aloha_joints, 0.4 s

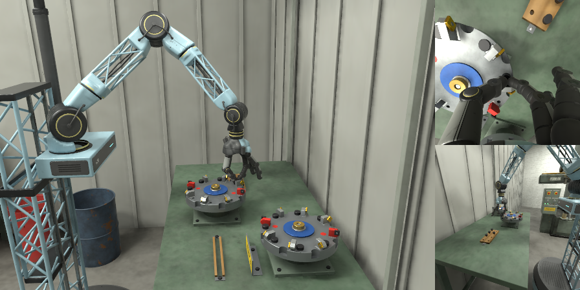R joints -27 45 -29 104 32 40 -45, 716 56 989, 0 0 -100, 91 41 0, 0, tips 0 -12 176, 30 98 175, 0 10 179, -30 94 176. Torso joints 625. Base. Camera 631 -1371 1595, 0 95 -31, 100 -1 -3
[-0.468, 0.778, -0.514, 1.814, 0.558, 0.701, -0.786, 0.00, 0.000, -0.012, 0.176, 0.030, 0.098, 0.175, 0.000, 0.010, 0.179, -0.030, 0.094, 0.176, 0.625, 0.000, 0.000, 0.000]

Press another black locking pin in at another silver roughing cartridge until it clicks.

[-0.469, 0.779, -0.513, 1.817, 0.562, 0.696, -0.790, 0.00, 0.000, 0.006, 0.167, 0.030, 0.098, 0.175, 0.000, -0.018, 0.164, -0.030, 0.094, 0.176, 0.624, 0.000, 0.000, 0.000]
